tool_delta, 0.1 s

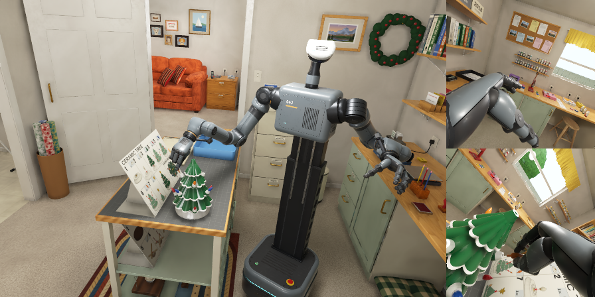R -178 620 1153, -33 93 -16, -30 -27 -92, 1, tips 16 33 123, 24 56 125, 6 45 65, -13 42 58. L 606 498 899, -75 46 -48, -43 22 88, 96, tips 17 13 122, 29 -106 123, 6 -107 125, -18 -107 121. Base. Camera 836, 2 41 91, 100 -5 0

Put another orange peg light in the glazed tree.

R505499504499500500499t502507498i499493498m500500500r500499501 L500500500 B500500500
